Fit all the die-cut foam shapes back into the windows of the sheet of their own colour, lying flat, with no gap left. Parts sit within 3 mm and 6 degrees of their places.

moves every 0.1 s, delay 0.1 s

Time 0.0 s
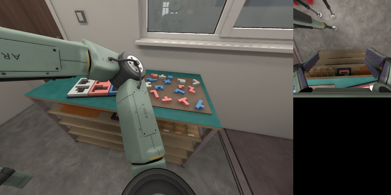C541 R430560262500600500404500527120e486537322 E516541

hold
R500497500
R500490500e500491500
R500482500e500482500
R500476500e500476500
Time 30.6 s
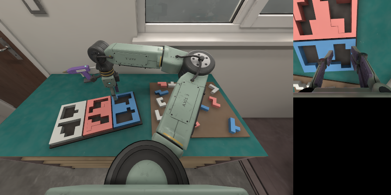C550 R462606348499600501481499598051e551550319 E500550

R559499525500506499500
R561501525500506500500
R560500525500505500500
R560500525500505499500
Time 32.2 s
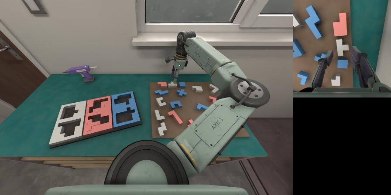C550 R554609385499600499511501599051e575560298 E500550

R511506506
R504503503
R501501501
hold
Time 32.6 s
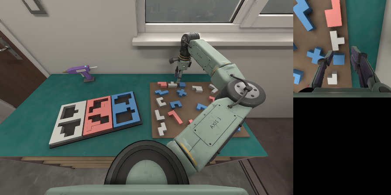C550 R558611387500600500512500599051e574561299 E500550

hold
B498497500
B494489500
B490480500
B487475500
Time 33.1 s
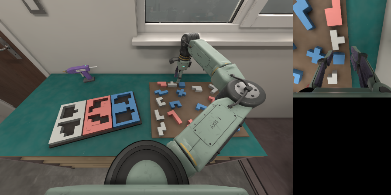C550 R559611387500600500512500599051e576561298 E500550

B488476500
B492485500
hold
hold
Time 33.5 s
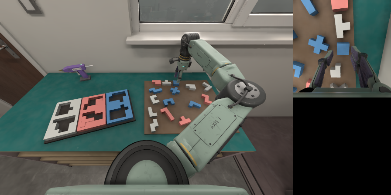C550 R558611388500600500512500599051e574561299 E500550

hold
hold
hold
hold
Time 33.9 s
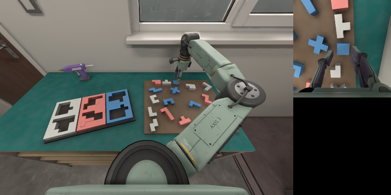C550 R558611387500600500512500599051e574561299 E500550

hold
R499507502500501500500
R498513503
R498518503500501500500
R499516501
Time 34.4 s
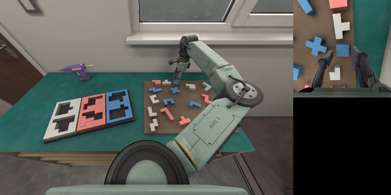C550 R558616388500600500513500599051e574563300 E500550

R500513500
R500508500
R500504500
hold
